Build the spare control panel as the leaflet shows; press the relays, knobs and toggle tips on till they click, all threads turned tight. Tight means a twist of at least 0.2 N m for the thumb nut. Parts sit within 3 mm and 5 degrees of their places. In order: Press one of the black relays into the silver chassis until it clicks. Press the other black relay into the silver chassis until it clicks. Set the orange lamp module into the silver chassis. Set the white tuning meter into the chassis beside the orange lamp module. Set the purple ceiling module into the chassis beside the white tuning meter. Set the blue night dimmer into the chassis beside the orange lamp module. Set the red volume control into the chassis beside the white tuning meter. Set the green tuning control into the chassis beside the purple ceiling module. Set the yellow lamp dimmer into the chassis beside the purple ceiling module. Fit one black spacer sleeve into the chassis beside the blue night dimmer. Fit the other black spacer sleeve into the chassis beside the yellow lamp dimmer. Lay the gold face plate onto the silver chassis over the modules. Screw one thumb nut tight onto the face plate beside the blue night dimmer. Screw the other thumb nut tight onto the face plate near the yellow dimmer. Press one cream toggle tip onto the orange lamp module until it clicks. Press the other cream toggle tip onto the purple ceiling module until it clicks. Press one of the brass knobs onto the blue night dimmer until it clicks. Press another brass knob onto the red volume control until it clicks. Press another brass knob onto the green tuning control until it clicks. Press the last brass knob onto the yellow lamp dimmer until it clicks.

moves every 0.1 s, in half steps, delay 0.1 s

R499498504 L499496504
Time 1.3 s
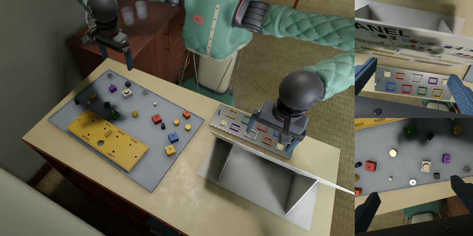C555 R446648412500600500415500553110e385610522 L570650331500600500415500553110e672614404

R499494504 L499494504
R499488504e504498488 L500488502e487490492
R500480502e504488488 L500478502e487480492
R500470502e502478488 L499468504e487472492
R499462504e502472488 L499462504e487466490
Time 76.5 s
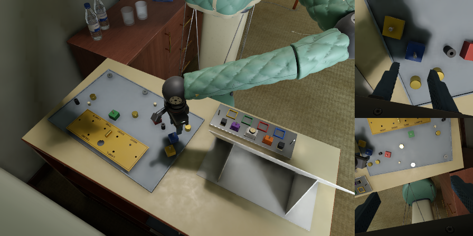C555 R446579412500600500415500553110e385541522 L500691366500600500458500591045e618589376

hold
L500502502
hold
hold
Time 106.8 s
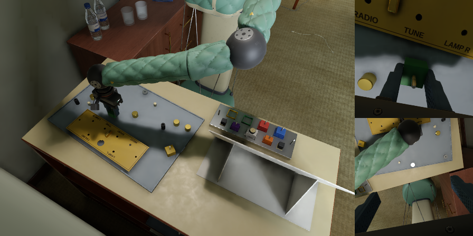C555 R446579412500600500415500553110e385540522 L433700394500600500413500549033e554607386

L510442501
L522454501
L535458497
L551466498
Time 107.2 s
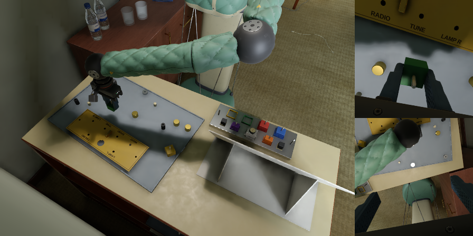C555 R446579412500600500415500553110e385540522 L436690394500600500413500549033e557600384

L563472497
L575482497e555492484
L585488497e565492484
L597494499500500498500e573498485
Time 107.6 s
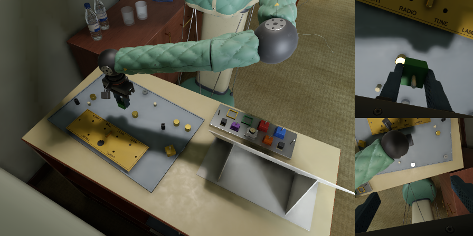C555 R446579412500600500415500553110e385540522 L450685393499600500413499549033e570596380

L609498498e589502485
L616498495e593500488
L616498495500498500500e594500492
L614496495e596502496
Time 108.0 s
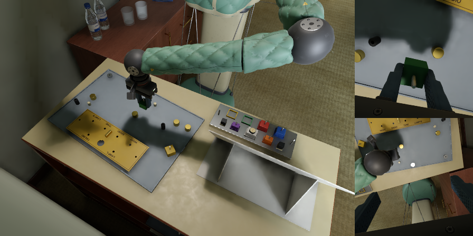C555 R446579412500600500415500553110e385540522 L472685392500600500413500549033e590593376

L614498497e601498499
L618500498
L614496497
L616494495e605500514
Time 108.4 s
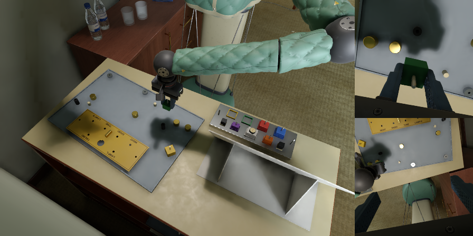C555 R446579412500600500415500553110e385540522 L499685390499600500413500548033e619592376

L616498497e605496518
L616498497500498498500e600500523
L613498499e603504528
L614496497e604496532
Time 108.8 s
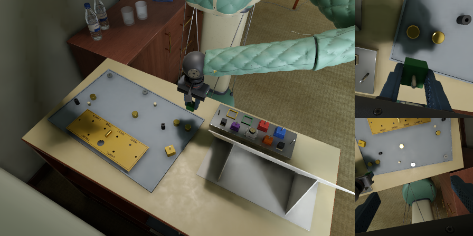C555 R446579412500600500415500553110e385540522 L520685389500600500412500548033e637591380

L614500497e603502540
Re504498486 L610494496e601500544
L614496497500498500500e604496550
L611502499e595502553
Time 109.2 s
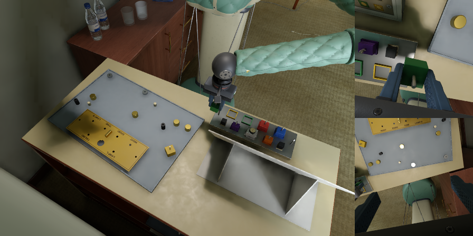C555 R447579412500600500415500553110e385539522 L544685388500600500412500548033e662590389

L610496496
L599498499
L585504501
L571510499
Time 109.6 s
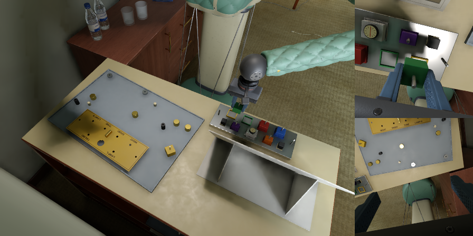C555 R447579412500600500415500553110e385539522 L567685387499600500412499547033e684590402

L557518498
L544526501
L530534501
L518542501
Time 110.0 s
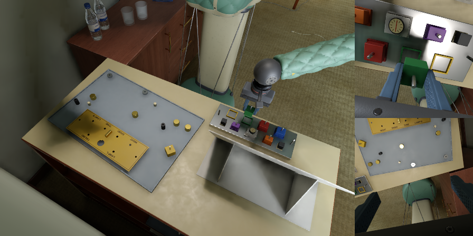C555 R446579412500600500415500553110e385540522 L578690387499600500412499547033e694592411

L508546503
L501540504e477508480
L500526502e480504483
L498510502e484500485
